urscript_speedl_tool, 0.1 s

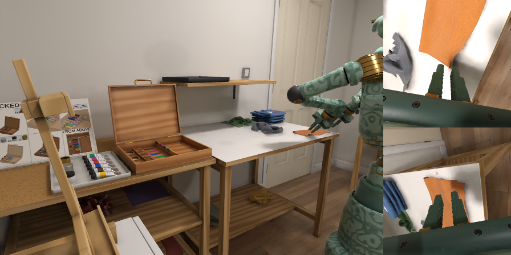R 930 337 1513, -31 78 54, 39 63 -67, 16. L 746 350 1412, -31 78 54, 39 62 -68, 14. Base. Camera 397, 0 23 97, 100 0 0

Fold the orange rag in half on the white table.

speedl(in_tool([0.003, -0.013, -0.023, -0.45, 0.01, -0.01]), a=5) # right
rq_move(217) # right
speedl(in_tool([-0.006, -0.025, -0.040, -0.45, 0.01, -0.01]), a=5) # left
rq_move(224) # left
set_base([0.000, 0.000, 0.00])
